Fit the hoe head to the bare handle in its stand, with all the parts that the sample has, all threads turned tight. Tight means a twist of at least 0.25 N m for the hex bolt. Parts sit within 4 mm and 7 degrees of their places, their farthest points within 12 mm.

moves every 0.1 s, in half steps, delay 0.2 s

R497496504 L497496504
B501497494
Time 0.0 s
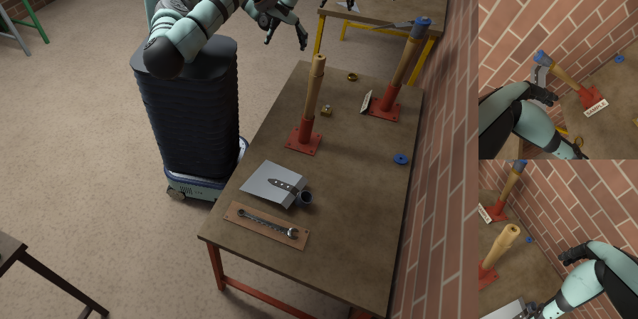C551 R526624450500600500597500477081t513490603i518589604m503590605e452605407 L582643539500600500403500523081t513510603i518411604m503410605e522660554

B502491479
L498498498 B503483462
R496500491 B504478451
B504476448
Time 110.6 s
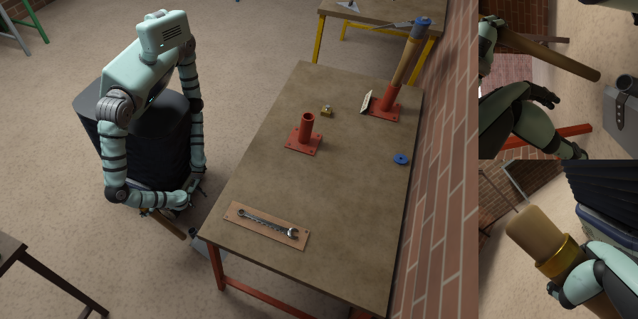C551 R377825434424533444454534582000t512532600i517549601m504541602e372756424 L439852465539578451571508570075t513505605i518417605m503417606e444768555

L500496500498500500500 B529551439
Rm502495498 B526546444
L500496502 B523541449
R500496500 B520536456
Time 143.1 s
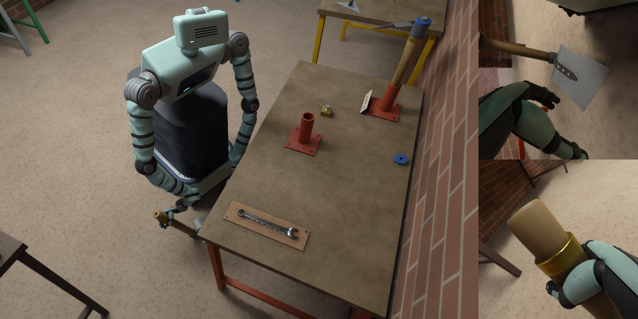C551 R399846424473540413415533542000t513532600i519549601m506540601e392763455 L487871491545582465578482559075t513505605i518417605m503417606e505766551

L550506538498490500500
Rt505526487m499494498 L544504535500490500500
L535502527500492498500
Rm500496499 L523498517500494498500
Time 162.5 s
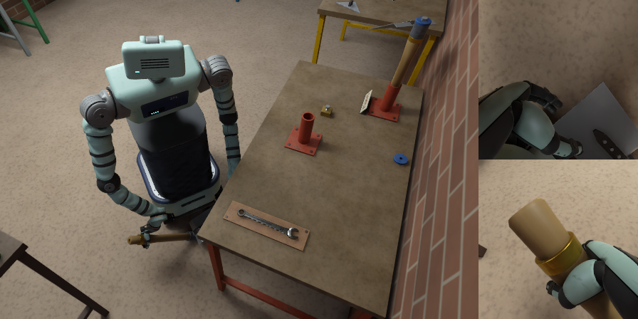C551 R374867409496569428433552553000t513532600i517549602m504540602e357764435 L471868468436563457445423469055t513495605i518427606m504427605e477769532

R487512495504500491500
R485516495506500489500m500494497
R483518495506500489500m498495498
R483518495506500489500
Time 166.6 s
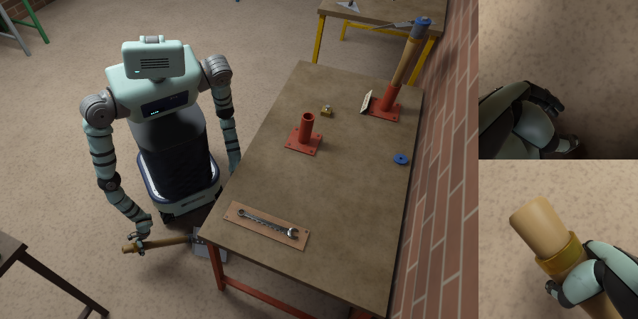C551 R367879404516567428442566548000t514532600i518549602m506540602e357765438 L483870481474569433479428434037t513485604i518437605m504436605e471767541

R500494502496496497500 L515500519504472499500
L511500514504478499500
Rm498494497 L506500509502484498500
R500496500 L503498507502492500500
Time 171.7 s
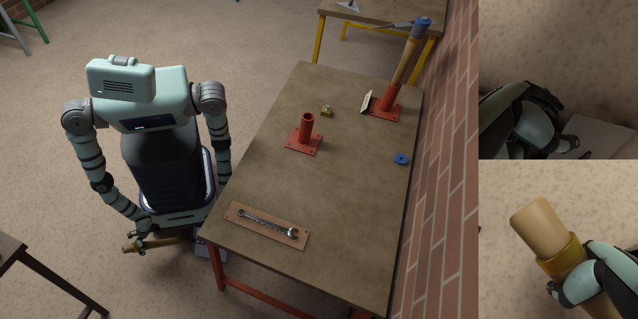C551 R368878405519564426443569545000t512532600i517549602m503540601e349768438 L469881441470572438475431432040t513487605i518435605m504435605e470770487

L493516484
L492512486
hold
L500498498
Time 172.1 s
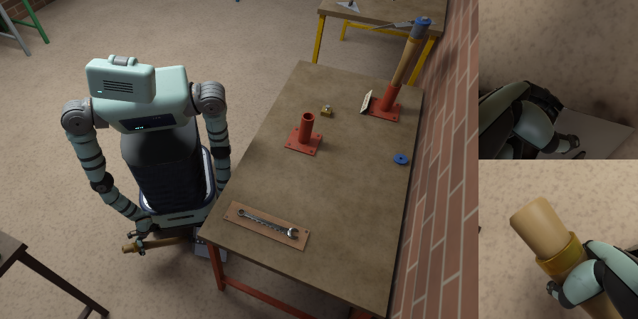C551 R368878405519564426443569545000t512532600i517549602m503540601e349768438 L467886437470572438475431432040t513487605i518435605m504435605e469771476

hold
L500496500
hold
hold
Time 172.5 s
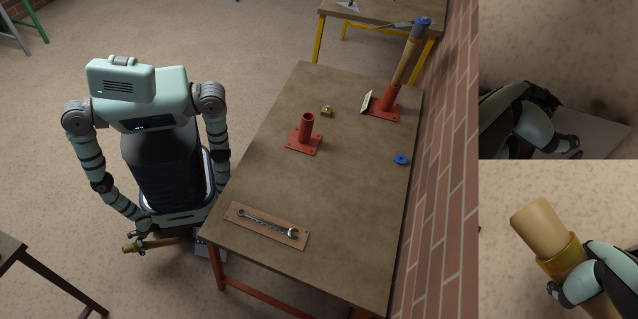C551 R368878405519564426443569545000t512532600i517549602m503540601e349768438 L467887436470572438475431432040t513487605i518435605m504435605e469771475

hold
L500494502
hold
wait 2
L496500499500502502500t500495500i500505500m500505500
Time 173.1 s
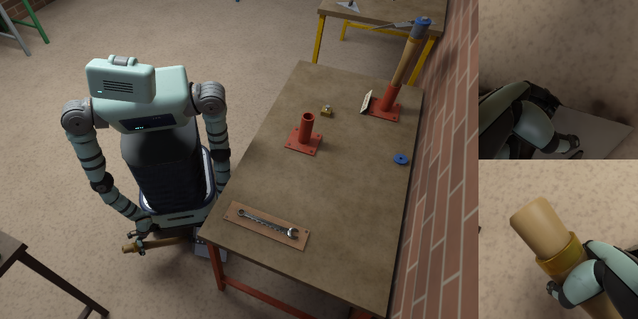C551 R368878405519564426443569545000t512532600i517549602m503540601e349768438 L467886436470572438475431432040t513487605i518435605m504435605e469771476

Rt499525488m501493497 L492502498
L491500496502502502500t500495500
L490500498502502502500t500495500i500504500m500504500
Lt500496500i500504500m500504500
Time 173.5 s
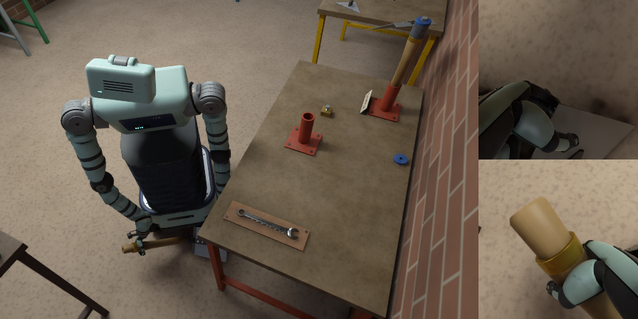C551 R368878405519564426443569545000t512532600i517549602m503540602e349768438 L466887436468572438475431432032t513483605i518439605m504439605e469771473

Lt500495500i500504500m500504500
L500496500t500495500i500504500m500504500
Lt500495500i500504500m500504500
Lt500495500i500504500m500504500
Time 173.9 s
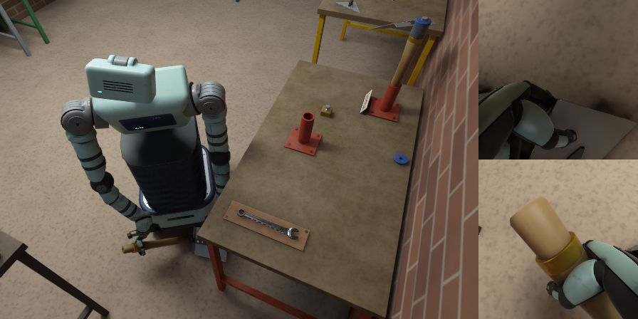C551 R368878405519564426442568545000t512532600i517549602m503540602e349768438 L465888436467572439475431432023t513478605i518443605m504443605e469770471

Lt500495500i500504500m500504500
Lt500495500i500504500m500504500
Lt500495500i500504500m500504500
Lt500495500i500505500m500505500
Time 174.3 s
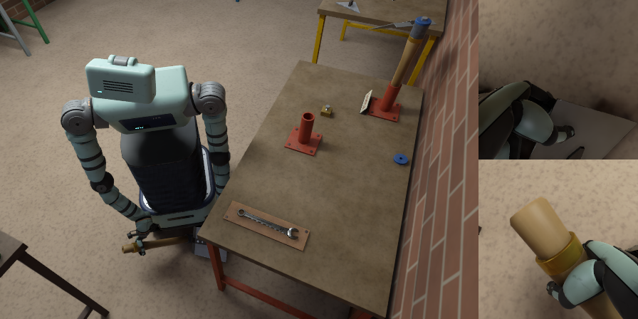C551 R368878405519564426442568545000t512532600i517549602m503540602e349768438 L465888436467572439475431432012t513473605i518448605m504448605e469770471

Lt500495500i500505500m500505500
Lt500495500i500505500m500505500
Lt500499499i500505500m500505500
Rm502492495 Lt500492497i500504498m500502499
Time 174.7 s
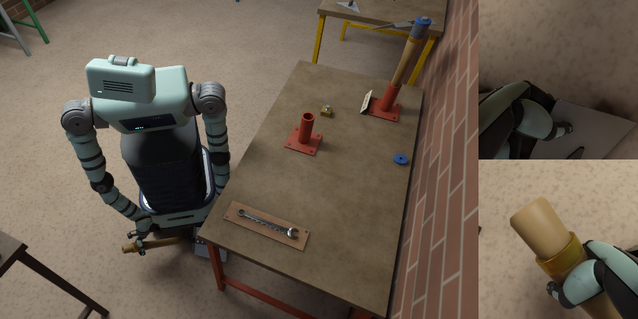C551 R368878405519564426442568545000t512532600i517549602m503540602e349768438 L465888436467572439475431432002t513468605i518453605m504454605e469770471

Lt502477489i499513493m500506496
Lt505464479i498520488m500510493
Rm501494497 Lt506463475i497522486m501512492
Lt506464476
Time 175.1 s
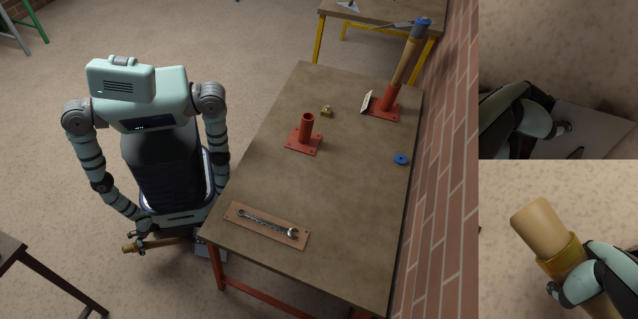C551 R368878405519564426442569545000t512532600i517549602m503539601e349768438 L465888436467572439475431432000t513465604i519456605m503456605e469770471

Li498523486
Rm499496499 Lt506465477
Li498523486
hold
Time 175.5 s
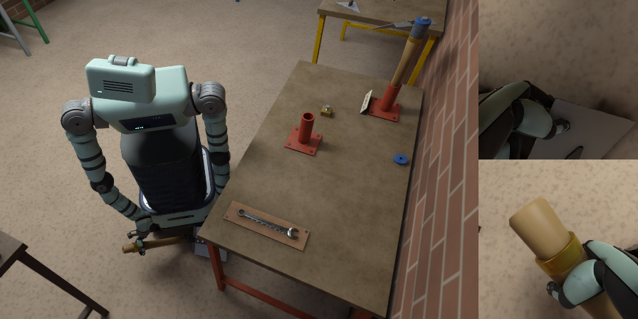C551 R368878405519564426443569545000t512532600i517549602m505540601e349768438 L465888436467572439475431432000t512464604i518456604m501456604e469770471

R494488499502498500500m500493497
R489480496500498502500
R485476493500498502500
R483474493t502526488m502492496
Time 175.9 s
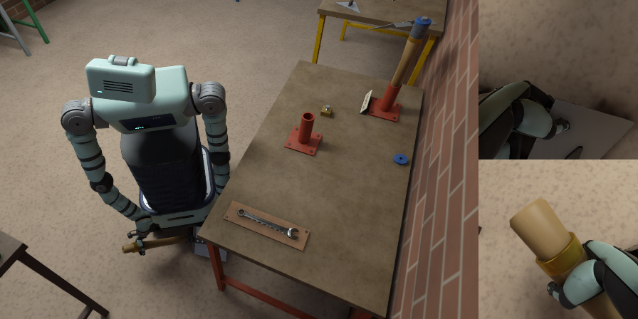C551 R367877404518564425442568544000t511532600i517549602m503540602e346768437 L465888436467572439475431432000t512464604i517456605m501455604e469770470

R479476492502498500500
R475476491
R476476489
R476478489502496498500
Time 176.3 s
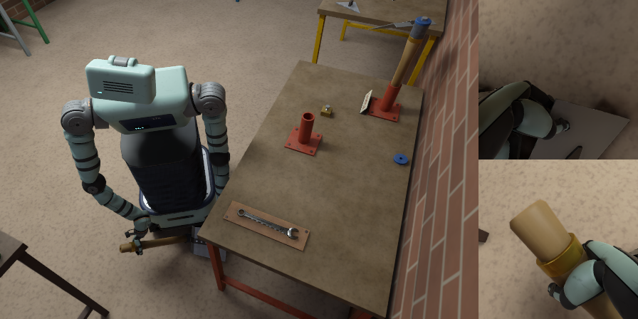C551 R365873403516563424441568544000t509532600i517549602m502540602e339767435 L464888436467572439475431432000t512464604i517456605m501456604e469770470

R473478491t508528486i500488496m502494497
R473478491
R476478489
R476478489
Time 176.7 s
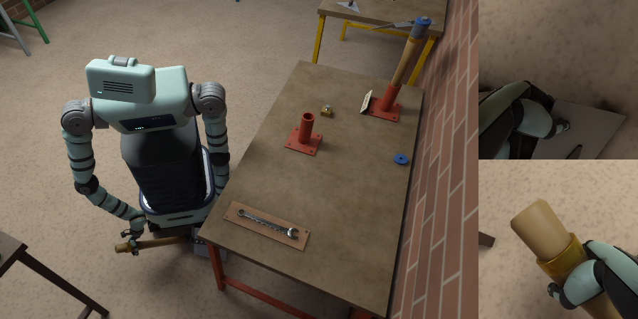C551 R361869401517563424441568543000t512532601i517549601m503540602e332765434 L464888436467572439475431432000t512464604i517455605m501456604e469770470

R476478489t503527486 L506494503500502500500i499525485m503512493
R475476491502498500500
R473470493501498506500 L506494501
R469462492500498510500 Lt504465477m501510494
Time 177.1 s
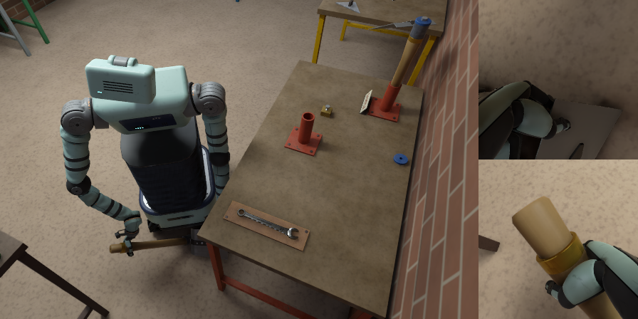C551 R356866399517563424441568543000t514532600i517549601m503540601e326763432 L464888436467572440475431432000t513464604i517455605m503457604e469770470

R465456491502500513500
R469456492501500515500
R467456492499502514500 Li499525485m503514492
R469456494497504514500t502526487
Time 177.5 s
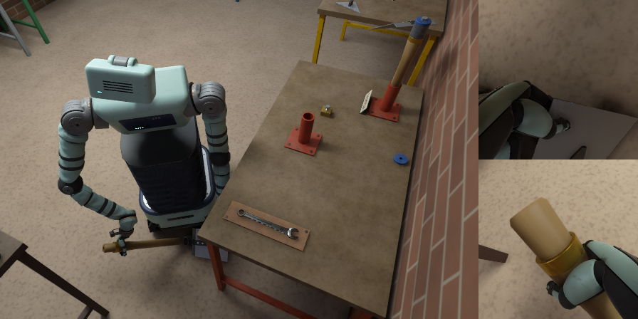C551 R350859397510563423436563543000t512532600i517549601m503540602e319759431 L465888436467572440475431432000t512464604i517455605m501456604e469770470

R468456496497506514500
R466456497497506516500 Lt505466478m500513493
R465456499497508516500
R465458501497510518500
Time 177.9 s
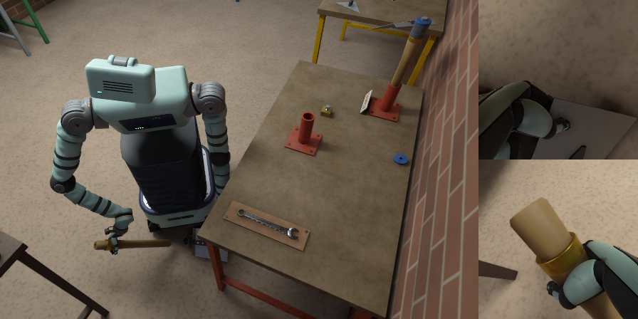C551 R342850395500562421430556544000t512532600i517549601m503540602e313757432 L465888436467572440474431432000t513464604i517455605m505455605e469770470

R467460504497510518500
R464460505497510518500
R466462508495510517500
R467464512495512517500
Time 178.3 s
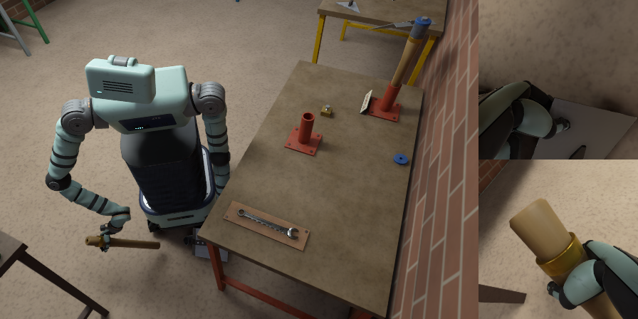C551 R334842395488559420426548547000t511532600i517549601m503540602e310756434 L465888436467572440475431432000t513463604i517455605m505455605e469770470

R467464510496514520500
R467466510496514520500
R469468510495512517500
R471468513495510515500
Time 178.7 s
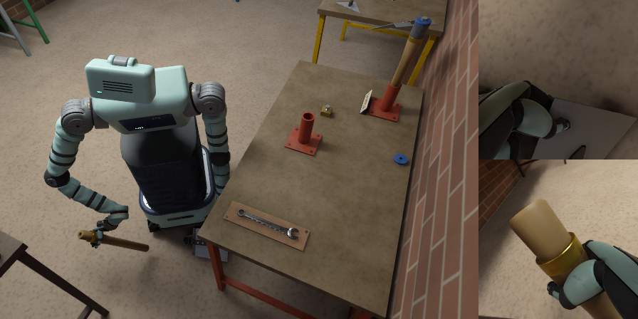C551 R325834397470552420423537552000t511532600i517549601m503540602e308756439 L465888436467572440475431432000t513463604i517455605m505455605e469770470

R478472510497508514500
R485480505498508510500
R491488504
hold
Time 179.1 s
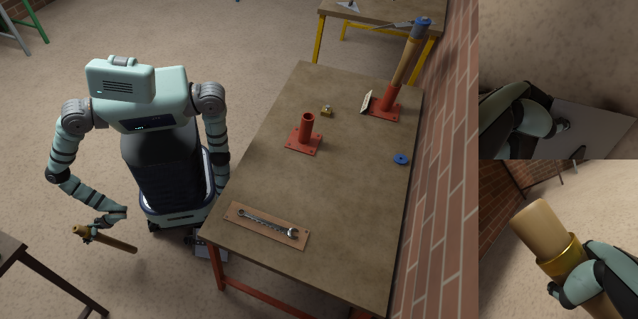C551 R319828399459544421423530557000t511532600i517549601m503540602e307757442 L465888436467572440474431432000t513463604i517455605m505455605e469770470

hold
Rt502526487
L500494500
L497488495500504498500
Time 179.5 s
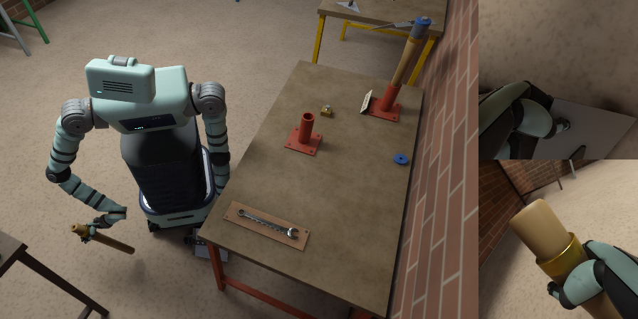C551 R318828399457543421424529558000t511532600i517549601m503540602e307757443 L465888436467572440474431432000t513463604i517455605m505455605e469770470

L495480493501508494500
L496476491503510493500
L498474489504510491500
L498474489502510490500t505467479m499514492
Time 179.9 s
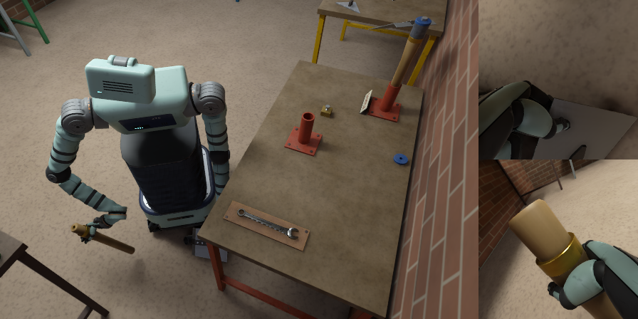C551 R318828399457543421424530558000t510533600i517549601m503541602e307757443 L464886435466574442470433432000t513463604i517455605m505455605e468771476

L498472489502510492500e501500516
L498472489503510493500e502500511
L496474487503510493500e495502507
L494476489502510492500e491504506
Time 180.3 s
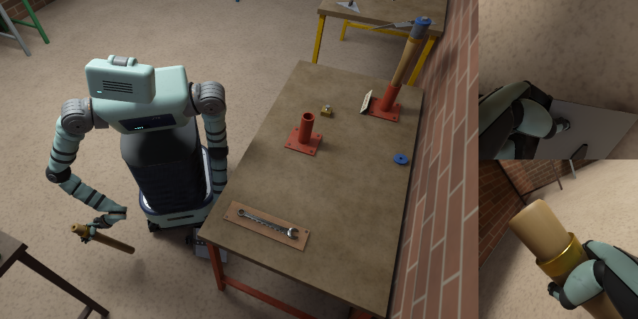C551 R318828399457543421424530558000t510533600i517549601m503541602e307756443 L464881432467578447460437433000t513463604i517455605m504455605e467770481

L496476487502510492500e493502503
L496476487503512493500e494502499
L494476487503512493500e492502498
L494476487504510491500e491502496
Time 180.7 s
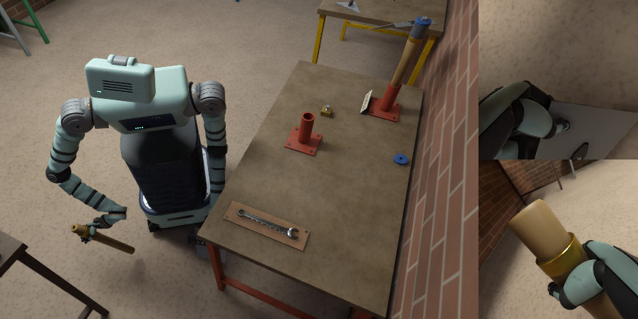C551 R318828399457543421424530558000t510533600i517549601m503541602e307756443 L463876429468582452451442435000t513464604i517456605m504455605e465770482

L494476487502510490500t506467479m501515490e491504496
L494476487502512492500e493504497
L497476485503510493500e493502493
L497478485503510493500e492500490
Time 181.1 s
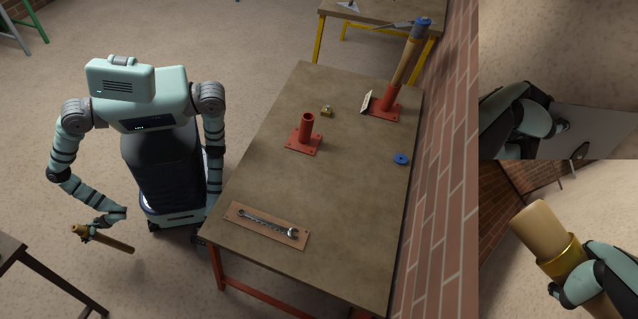C551 R318828399457543421424530558000t510533600i517549601m503541602e307756443 L461873426470585456441448438000t512464604i517456605m503454605e463770482

L496480489503510494500e493500493
L497484493e497502495
L500490498e499502496
L502494502500500500500e499502496
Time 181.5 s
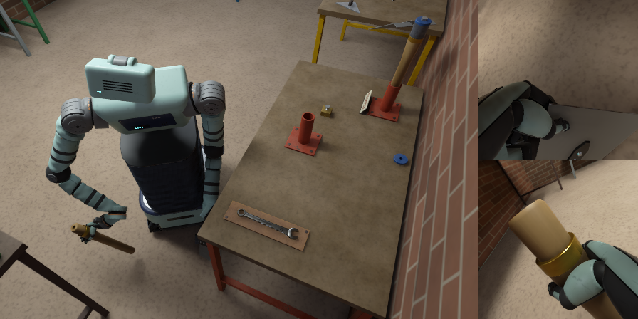C551 R318828399457543421424530558000t510533600i517549601m503541602e307756443 L461869423472588461434453442000t511464604i517457604m502454605e462770481

Le501502496
hold
L500494502500500500500t509467479i498523486m502517489
L498492502498504498500
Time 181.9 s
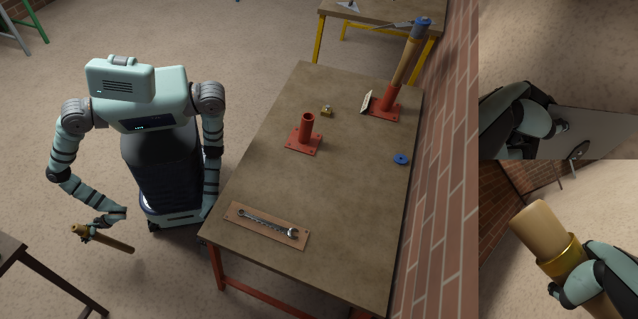C551 R318828399457543421424530558000t510533600i517549601m503541602e307756443 L461869423472588461434453442000t511464604i517457604m502454605e462770481

L496490499497510495500
L496486499497514493500
L496484499498514491500
L494484501496516491500e507502505
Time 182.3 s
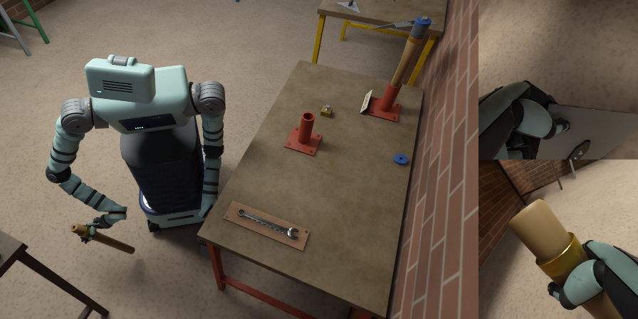C551 R318828399457543421424530558000t510533600i517549601m503541602e307756443 L460868423473588461430454446000t512464604i518457604m504454605e462770483

L494484501496516491500e509502506
L496482501498516491500e503502507
L496482499498516491500e501502506
L494482501496516491500e507502503
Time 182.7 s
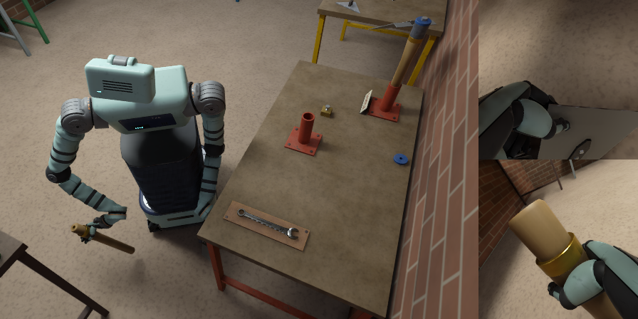C551 R318828399457543421424530558000t510533600i517549601m503541602e307756443 L459866423475589462421458454000t512464604i518457604m504454605e463770484

L494482501496516491500e509500504
L496482501496516491500e505502507
L498482502496516491500
L500478500496516491500
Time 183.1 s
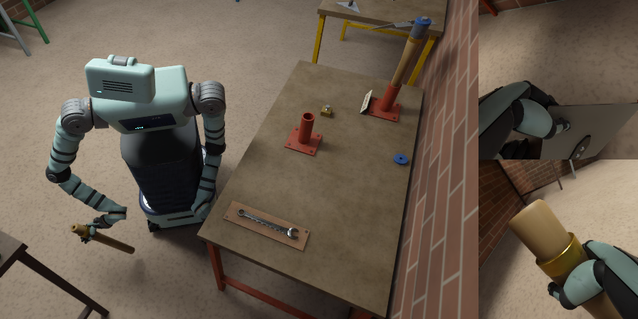C551 R318828399457543421424530558000t510533600i517549601m503541602e307756443 L457864423477590463413464466000t513464604i518456605m504455605e464770486

L502476498496516491500
L504476501498516491500
L506474501498516491500
L504474501496516491500
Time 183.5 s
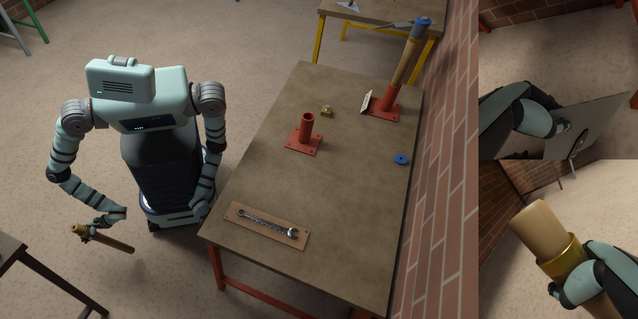C551 R318828399457543421424530558000t510533600i517549601m503541602e307757443 L457861422480591463407470479000t514465604i518457605m504456604e465770490

L504474501496516491500
L506474501496516491500
L506474503496514491500
L504476501497512493500
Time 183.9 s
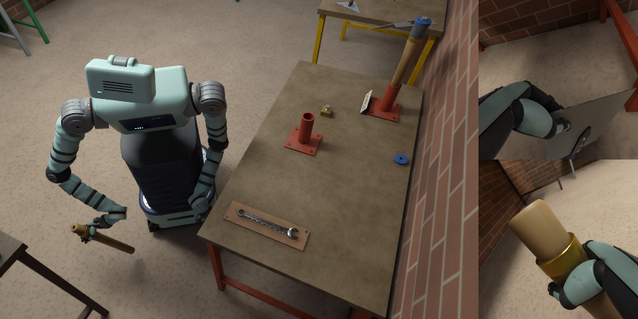C551 R318828399457543421424530558000t510533600i517549601m503541602e307757443 L458857422482591463403477492000t513465604i518457605m504456604e468769493

Rt502525488i500488495 L504480501499510496500
L502486502498506498500
Li498523485m500513491
hold
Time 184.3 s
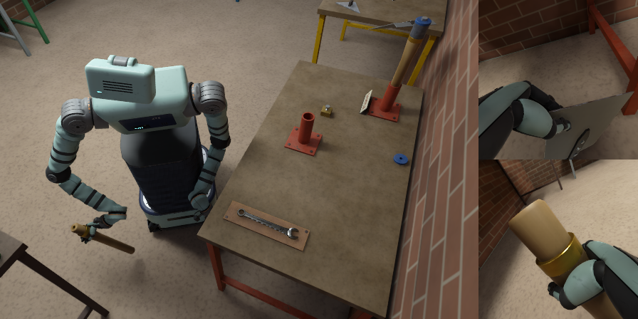C551 R318828399457543421424530558000t510532600i517548601m503541602e307757443 L459854422483591463402482501000t513465604i518457605m504456604e469769495

Ri500490497
L502490502
Le510502492
Le523502484
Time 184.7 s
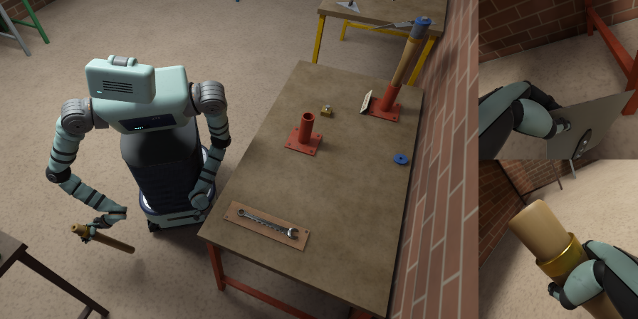C551 R318828399457543421424530558000t510532600i517548600m503541602e307757443 L459854422483591463402482501000t513465604i517457604m504457603e469769495

Le526502483
Le524502482
Le523502484
Le523502484
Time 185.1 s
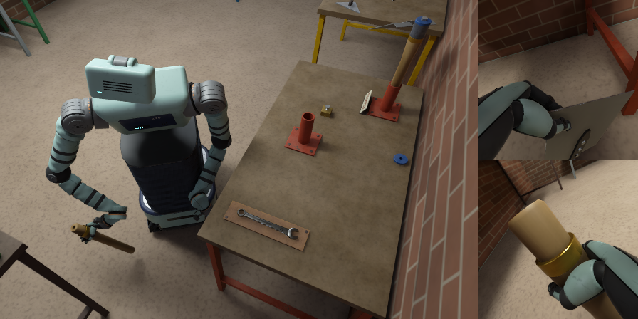C551 R318828399457543421424530558000t510532600i517548601m503541602e307757443 L459854422483591463402482501000t513465604i517457604m504457603e470769494

Le523502484
Le523502484
Le523502484 B498500501
Le523502484 B488501506
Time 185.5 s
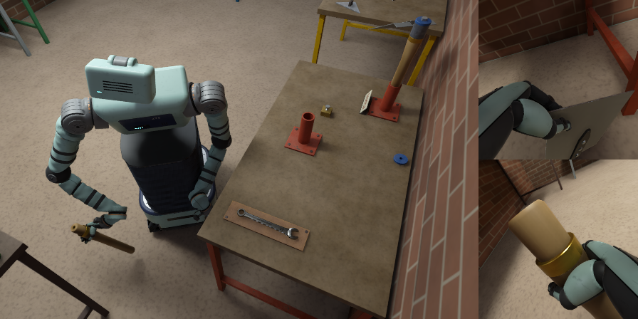C551 R318828399457543421424530558000t510532600i517548601m503541602e307757443 L459854422483591463402482501000t513465604i517457604m504457603e470769494

Lt506465478m500512493e523502484 B474502513
Le523502484 B460502519
Le524502482 B450502524
Le524502482 B445502527
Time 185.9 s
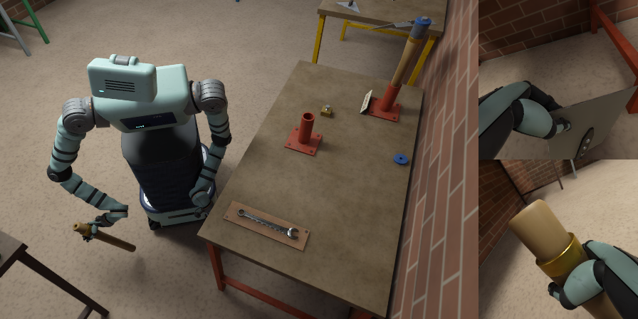C551 R319828403458544420423529556000t510532600i517548601m503541602e308757447 L460854429484591463402482499000t513465604i517457604m504457603e470769501

Le526502483 B447502526
Le526502483 B452502523
Le525502485 B462502519
Le527502487 B475502513
